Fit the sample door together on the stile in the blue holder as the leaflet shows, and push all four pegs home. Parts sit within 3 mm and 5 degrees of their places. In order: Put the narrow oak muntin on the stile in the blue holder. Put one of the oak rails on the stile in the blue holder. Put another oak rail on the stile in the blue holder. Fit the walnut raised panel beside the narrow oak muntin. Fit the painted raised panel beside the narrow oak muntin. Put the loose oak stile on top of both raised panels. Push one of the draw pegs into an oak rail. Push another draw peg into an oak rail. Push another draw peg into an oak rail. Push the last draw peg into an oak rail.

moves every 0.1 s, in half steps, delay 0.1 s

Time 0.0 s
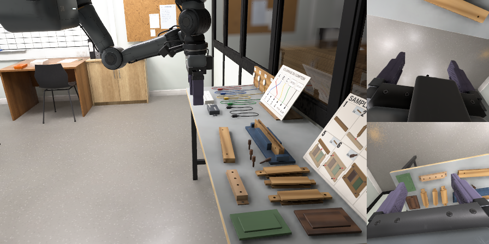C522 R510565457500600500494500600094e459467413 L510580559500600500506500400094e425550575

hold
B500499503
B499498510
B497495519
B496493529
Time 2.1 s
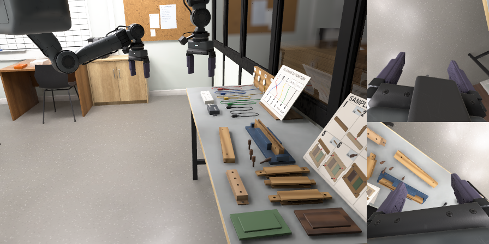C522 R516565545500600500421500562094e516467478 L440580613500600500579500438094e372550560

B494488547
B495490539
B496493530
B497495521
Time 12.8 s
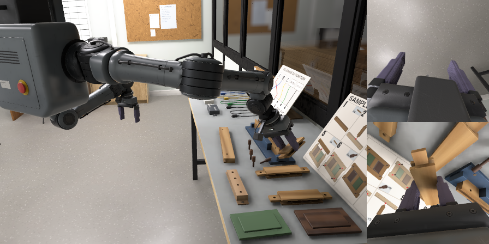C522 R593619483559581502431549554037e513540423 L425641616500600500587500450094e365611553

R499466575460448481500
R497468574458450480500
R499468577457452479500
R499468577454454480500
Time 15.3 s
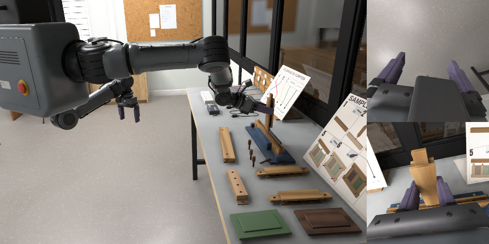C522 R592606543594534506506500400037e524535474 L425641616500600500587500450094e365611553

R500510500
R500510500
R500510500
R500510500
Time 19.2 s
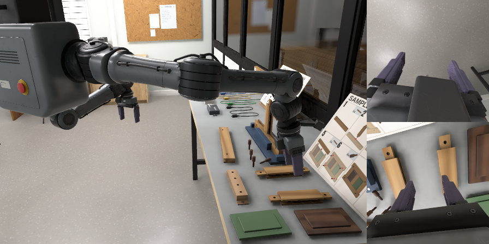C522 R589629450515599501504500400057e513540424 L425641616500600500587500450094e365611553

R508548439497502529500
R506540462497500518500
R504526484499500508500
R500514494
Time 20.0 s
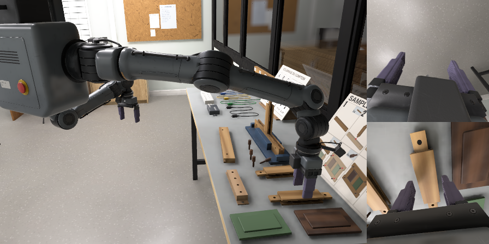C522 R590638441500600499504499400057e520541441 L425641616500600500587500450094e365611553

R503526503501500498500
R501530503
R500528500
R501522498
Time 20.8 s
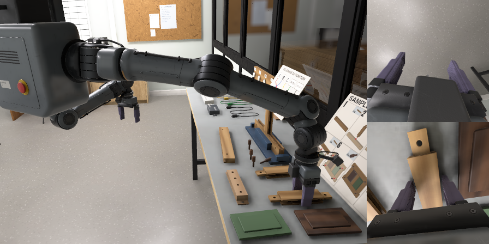C522 R591646441500600500504500400057e521545443 L425641616500600500587500450094e365611553

hold
hold
hold
hold
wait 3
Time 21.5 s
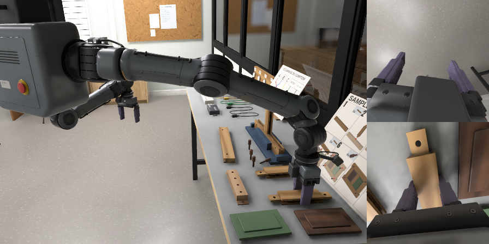C522 R591646441500600500504500400045e521545443 L425641616500600500587500450094e365611553

hold
hold
R495472502501500498500
R486444508501500496500
R478438519502500490500
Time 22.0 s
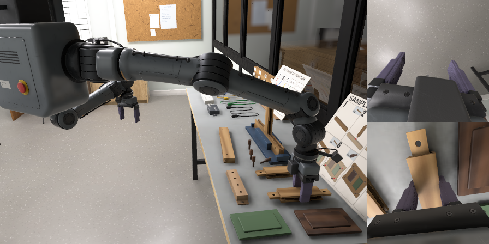C522 R589639442502600500504500400045e519541436 L425641616500600500587500450094e365611553

R470442534501500481500
R467446552502500473500
R470446572502500467500
R476446590504500463500
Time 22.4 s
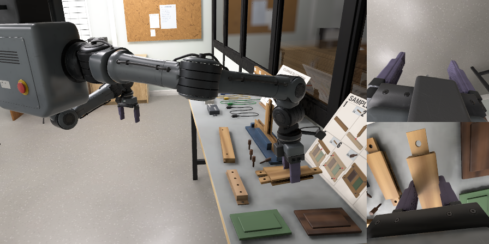C522 R583627453522597501504500400045e507541415 L425641616500600500587500450094e365611553

R482450602504498463500
R485454608503498465500
R486458608502500467500
R488460609503500469500
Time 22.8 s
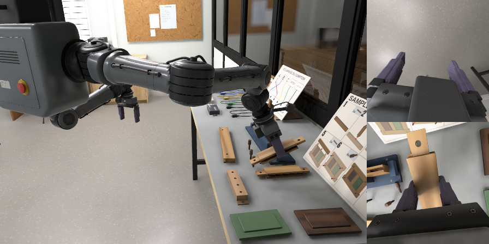C522 R579616476548587502504500400045e507541414 L425641616500600500587500450094e365611553

R492464610503498471500
R495466609501498470500
R496466612501500470500
R498468613503500471500
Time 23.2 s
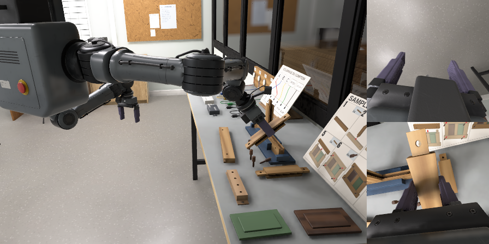C522 R578609501567574504505500400045e515538428 L425641616500600500587500450094e365611553

R500470613503500471500
R502472612501500470500
R503474615501500470500
R506476614501500468500e518494627
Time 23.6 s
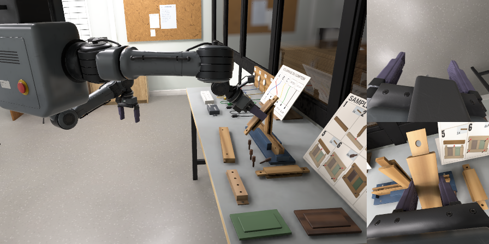C522 R578602526582557505505501400045e523537452 L425641616500600500587500450094e365611553

R508478614502500467500
R512480614503500465500
R515486613501500464500
R522494611502498460500
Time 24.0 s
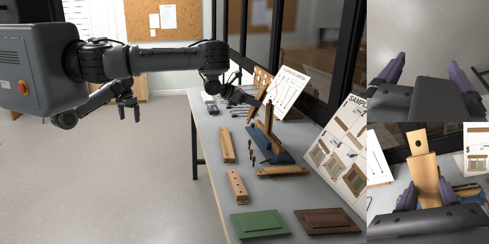C522 R581598552594533505505501400045e523539480 L425641616500600500587500450094e365611553

R533504605502498456500
R537514587500500460500
R538524564501500468500
R532530540502498477500
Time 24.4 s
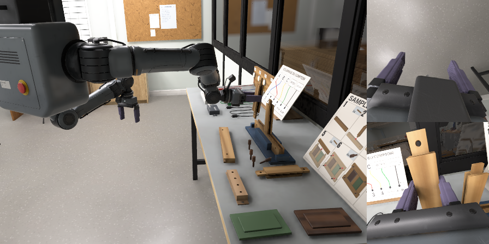C522 R589601572600505505505500400045e514545505 L425641616500600500587500450094e365611553

R521526519
R510516502499498497500
R506508496
hold
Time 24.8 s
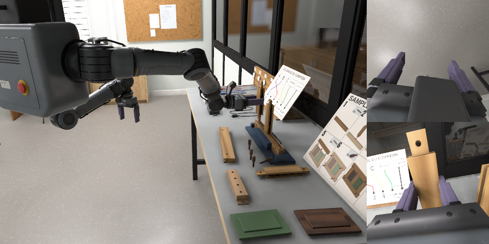C522 R591605574600499507507500400045e511549509 L425641616500600500587500450094e365611553

hold
hold
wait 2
R503500499
hold
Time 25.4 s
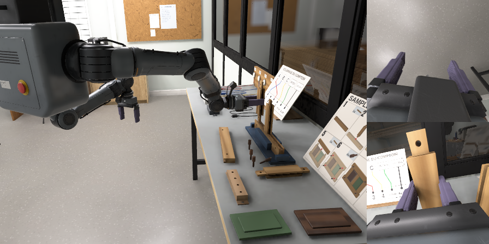C522 R592605574600499507507500400045e511549509 L425641616500600500587500450094e365611553

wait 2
R500502500
R500506500500502500500
R500510500
R499510502
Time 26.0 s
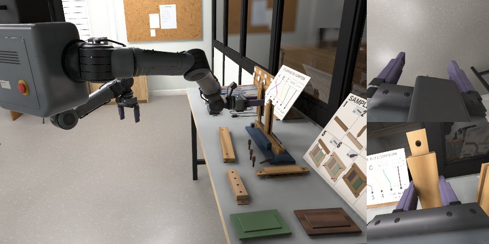C522 R592606574600499506506500400045e510550510 L425641616500600500587500450094e365611553

R500510500
R500510500
R500512500
R500510500
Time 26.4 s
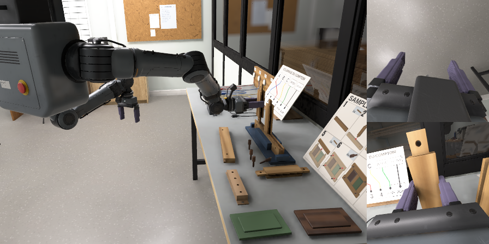C522 R592608574600499506506500400045e509552511 L425641616500600500587500450094e365611553

R500510500
R500510500
R500510500
R500510500
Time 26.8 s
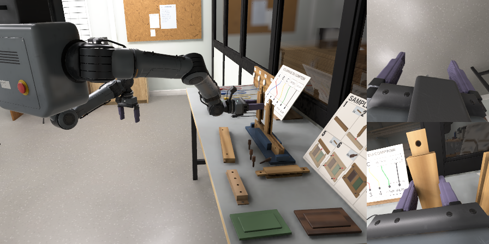C522 R592611574600499506506500400045e509554511 L425641616500600500587500450094e365611553

R500510500
R500510500
R500510500
R500512500
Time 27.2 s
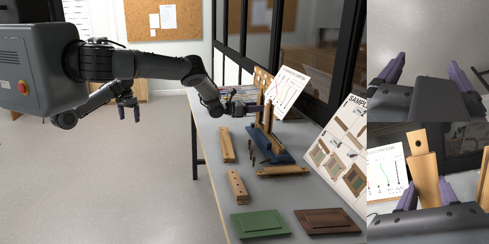C522 R592613574600499506506500400045e508555512 L425641616500600500587500450094e365611553

R500510500
hold
hold
R502500501500500500511
hold
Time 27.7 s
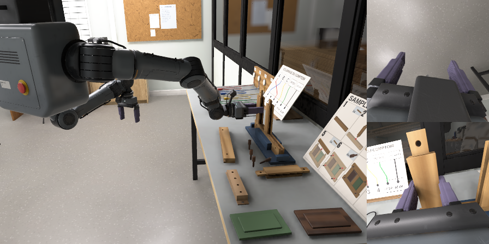C522 R592615574600499505505500400045e507556513 L425641616500600500587500450094e365611553

R500500500
hold
hold
hold
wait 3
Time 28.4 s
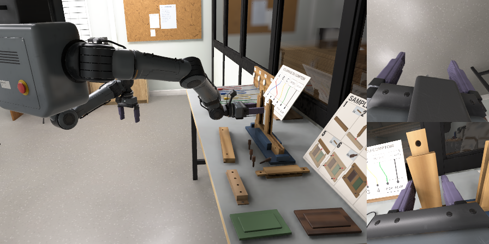C522 R592615574600499506506500400056e507557513 L425641616500600500587500450094e365611553

hold
R499500502
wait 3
R471502493499500502500e508488495
R442504484499500508500
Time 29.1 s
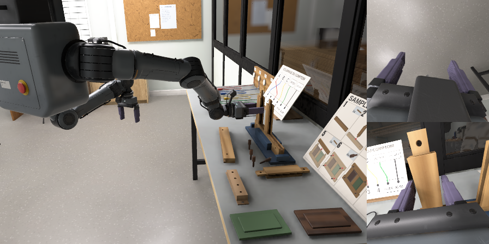C522 R591615574600500505505500400056e508556512 L425641616500600500587500450094e365611553

R441506463499500519500
R455508433497500531500
R476506407496500539500
R492508388498500544500
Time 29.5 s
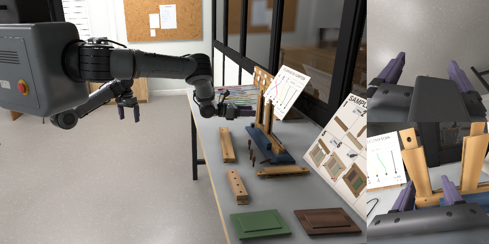C522 R579616563598518506506499400056e518549494 L425641616500600500587500450094e365611553

R501512379498500544500
R506512378496500539500
R508512377496500537500
R510514378496500537500
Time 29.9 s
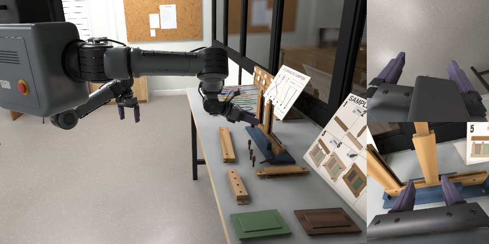C522 R579619537588547506507499400056e524540464 L425641616500600500587500450094e365611553

R512516378497500535500
R514518379497500535500
R513518381496500537500
R515520384498500538500
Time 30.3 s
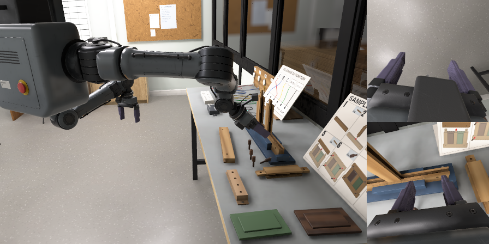C522 R581622510572569504507499400056e519539437 L425641616500600500587500450094e365611553

R515528384499500542500
R512536389497498546500
R508542411497498542500
R505548436498500533500
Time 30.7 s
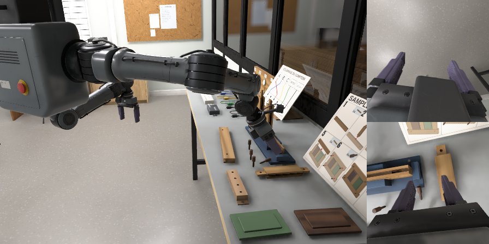C522 R584628488549587504508500400056e514539426 L425641616500600500587500450094e365611553

R503540465498500521500
R501526485
R500512496
R500504500
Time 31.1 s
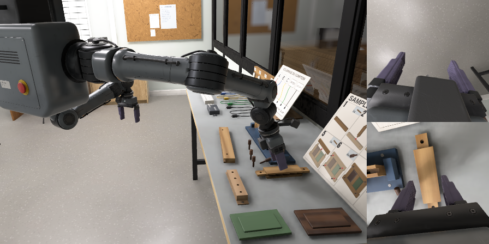C522 R585637478534594503508500400056e515540427 L425641616500600500587500450094e365611553

hold
hold
R499512502499502502500
R501526503
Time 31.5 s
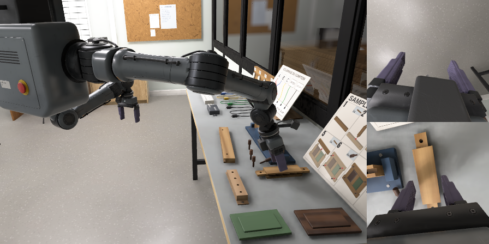C522 R585638479534594503508500400056e516540428 L425641616500600500587500450094e365611553

R501530503
R500528500
R498520499
R501514498
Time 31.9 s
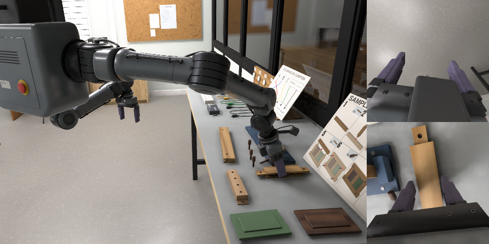C522 R585644479533594502507500400056e517540431 L425641616500600500587500450094e365611553

hold
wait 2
R500500500500500500480
hold
hold
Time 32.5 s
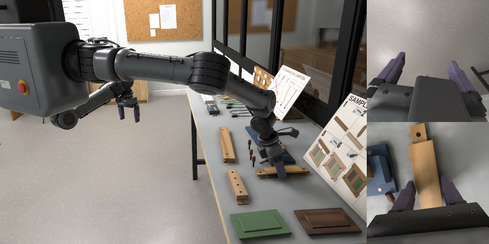C522 R585644479533594502507500400056e517541432 L425641616500600500587500450094e365611553

hold
hold
hold
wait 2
R499470502501504498500
